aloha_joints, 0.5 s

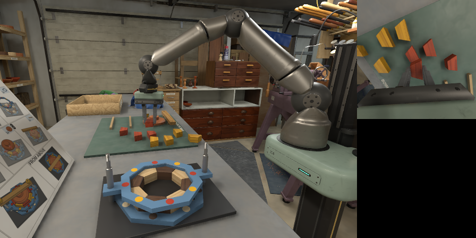R joints 44 42 29 85 -23 59 -84, 575 -246 76, 0 0 -100, 97 -25 1, 29. Torso joints 521. Base. Camera 646 517 293, -24 -93 -27, -97 24 1
[0.763, 0.730, 0.513, 1.480, -0.395, 1.030, -1.474, 0.26, 0.521, 0.000, 0.000, 0.000]

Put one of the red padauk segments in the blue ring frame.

[0.499, 0.599, 0.437, 1.610, -0.291, 0.998, -0.753, 0.17, 0.520, 0.000, 0.000, 0.000]
